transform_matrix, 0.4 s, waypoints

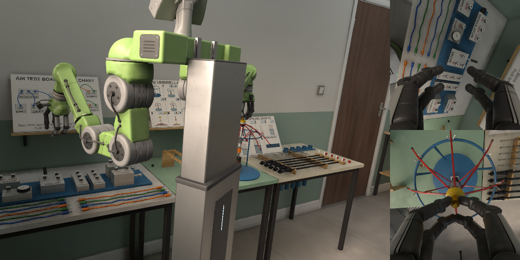R 67 -770 348, 0 0 -100, -54 -84 0, 7, tips 18 -11 145, 18 12 145, -18 5 145, -18 -5 145. L 554 113 326, 37 -7 -93, 91 -16 37, 40, tips 18 28 147, 18 -28 146, -18 -28 147, -18 28 146. Base. Camera -540 883 639, 48 -85 -22, -86 -50 7
right matrix: 0.840 -0.543 0.002 0.067 -0.543 -0.840 -0.002 -0.770 0.002 0.001 -1.000 0.348; gripper: 0.007; thumb: 0.018 -0.011 0.145; index: 0.018 0.012 0.145; middle: -0.018 0.005 0.145; ring: -0.018 -0.005 0.145
left matrix: 0.176 0.913 0.368 0.554 0.984 -0.164 -0.065 0.113 0.001 0.374 -0.927 0.326; gripper: 0.040; thumb: 0.018 0.028 0.147; index: 0.018 -0.028 0.146; middle: -0.018 -0.028 0.147; ring: -0.018 0.028 0.146
base: 0.000 0.000 0.000

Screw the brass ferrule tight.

right matrix: 0.839 -0.545 0.002 0.067 -0.545 -0.839 -0.003 -0.770 0.004 0.001 -1.000 0.349; gripper: 0.012; thumb: 0.018 -0.014 0.145; index: 0.018 0.015 0.145; middle: -0.018 0.007 0.145; ring: -0.018 -0.007 0.144
left matrix: 0.176 0.913 0.368 0.555 0.984 -0.163 -0.066 0.114 -0.001 0.374 -0.927 0.326
